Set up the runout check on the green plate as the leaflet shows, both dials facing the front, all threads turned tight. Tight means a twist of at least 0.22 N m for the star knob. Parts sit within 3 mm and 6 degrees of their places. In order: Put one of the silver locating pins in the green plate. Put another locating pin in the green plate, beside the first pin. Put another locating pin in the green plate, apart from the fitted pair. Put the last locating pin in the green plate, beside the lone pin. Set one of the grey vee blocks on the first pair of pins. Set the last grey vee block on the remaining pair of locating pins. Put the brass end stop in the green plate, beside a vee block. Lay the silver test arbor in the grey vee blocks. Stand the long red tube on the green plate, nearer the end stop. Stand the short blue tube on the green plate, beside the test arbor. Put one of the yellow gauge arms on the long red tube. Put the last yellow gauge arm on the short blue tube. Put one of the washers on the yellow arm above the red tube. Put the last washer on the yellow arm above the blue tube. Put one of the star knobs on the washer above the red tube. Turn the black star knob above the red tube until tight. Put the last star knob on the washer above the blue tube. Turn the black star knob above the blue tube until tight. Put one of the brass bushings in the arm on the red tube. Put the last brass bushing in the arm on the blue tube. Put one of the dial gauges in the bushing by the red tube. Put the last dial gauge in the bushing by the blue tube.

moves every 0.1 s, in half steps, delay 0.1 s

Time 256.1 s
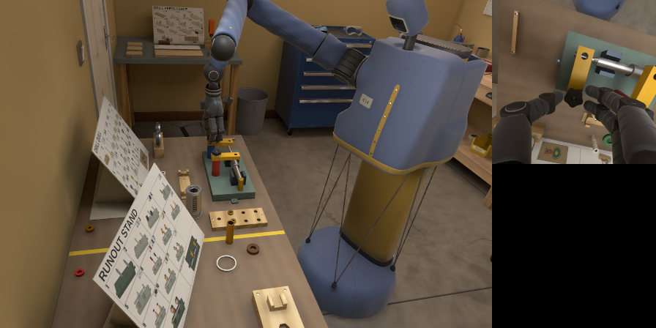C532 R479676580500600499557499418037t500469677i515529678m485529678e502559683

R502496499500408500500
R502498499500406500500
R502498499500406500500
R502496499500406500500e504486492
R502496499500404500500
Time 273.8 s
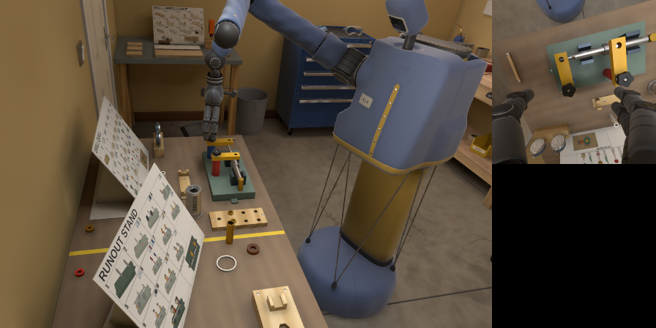C532 R482661572500600499497499400136t500420677i515579679m485578678e504550676

R532486380500468500500t500506500i500490500m500489500e497476387
R532492374500462500500t500505500i500489500m500489500e498482383
R534494373500460500500t500506500i500488500m500488500e502486381
R535494372498460501500t500507500i500489500m500488500e506490380
R535496372498460501500t500508500i500489500m500488500e512494380
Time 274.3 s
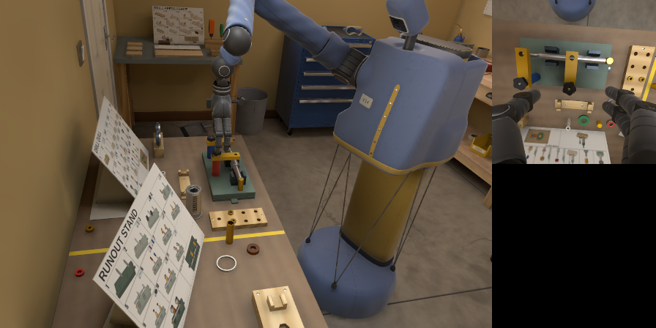C532 R490659539500600501531501405108t500430677i515562678m485561678e506544643

R535502374498458501500t500508500i500488500m500488500e508510383
R533526381497460500500t500508500i500488500m500488498
R529550389499464498500t500509500i500488495m500488492
R528570398500468500500t500509500i500488489m500488487
R526580402498472501500t500510500i500487483m500488485
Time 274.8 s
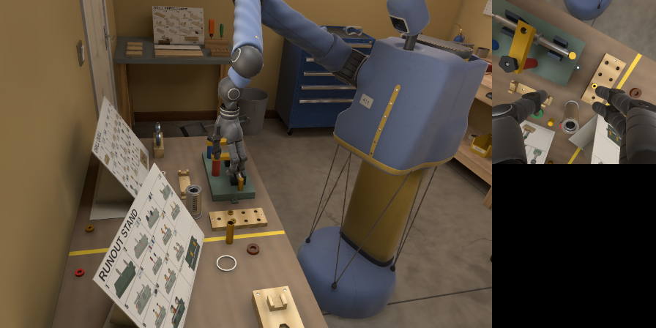C532 R498669507501600501562501422075t500444677i515542673m485540670e508550611

R526584405497474503500t500509498i500489487m500489490e509554400
R525582410497476503500t500511491i500490493m500490495e515554403
R523578423498482501500t500512486i500490498m500491499e513556418
R516574441498486501500t500512485i500494500e509558434
R510566464t500511490i500495500m500495500e502550458
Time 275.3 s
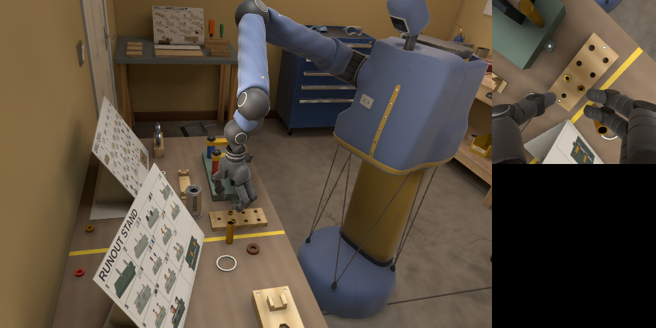C532 R504691485500600502577501436040t500463663i515526660m485525660e513563586

R505554483496496501500t500508496i500497500e495540478
R502530496t500506499
R503508500498500501500t500505500
Rt500506500
Rt500504499i500498499m500498499
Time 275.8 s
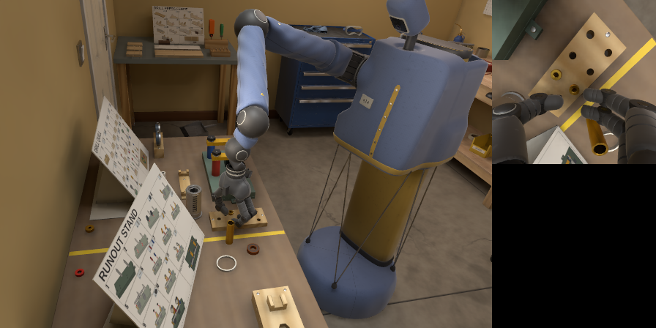C532 R505699482500600500578500437026t500474659i515523660m485522660e512568583

Rt500503500i500499500m500500499
Rt500501500m500501500
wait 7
R503504503
R504512505
R504520505
